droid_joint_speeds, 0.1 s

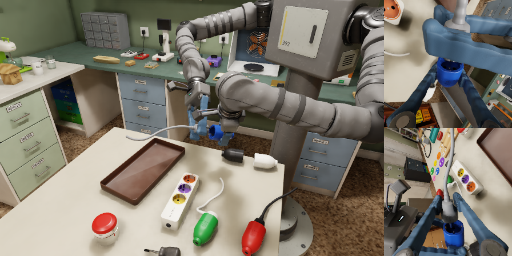R joints 76 31 -95 100 59 -28 96, 603 76 934, 43 73 -53, 18 -64 -74, 25. L joints 57 31 -56 88 -126 115 -19, 506 81 900, -27 -44 -85, -44 -73 52, 42. Camera 956 603 1345, -45 -72 -53, -85 53 1

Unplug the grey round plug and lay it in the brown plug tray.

[0.03, 0.01, -0.02, -0.01, 0.05, 0.02, -0.04, 1.00, -0.01, 0.02, 0.01, 0.04, 0.00, 0.00, 0.01, 0.74]
